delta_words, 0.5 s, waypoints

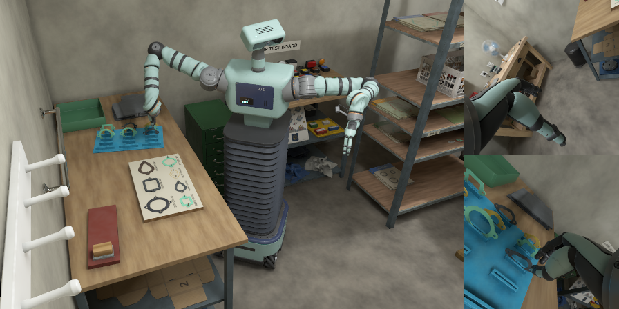R -412 1034 1881, -3 100 9, -13 -9 99, 12, tips 12 27 104, 18 52 105, 3 52 105. L 496 902 1455, 0 100 0, 28 0 96, 81, tips 13 10 103, 18 -89 104, 3 -89 105. Base. Camera 1126, 1 54 84, 100 -1 0

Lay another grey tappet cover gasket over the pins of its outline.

R left 11 down 19 away 19 tipaway 2 ccw 2 tipright 1 open 1t500500501i500500500m500500500 L right 0 B500500500
